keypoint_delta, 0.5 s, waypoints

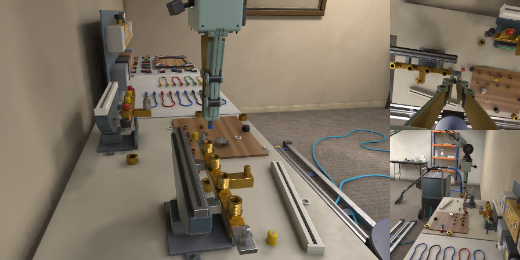R 35 192 572, 0 100 1, -16 -1 99, 11. Base. Camera 379, 0 39 92, 100 -1 0

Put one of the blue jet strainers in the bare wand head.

R494499459497499502498500493 B500500500
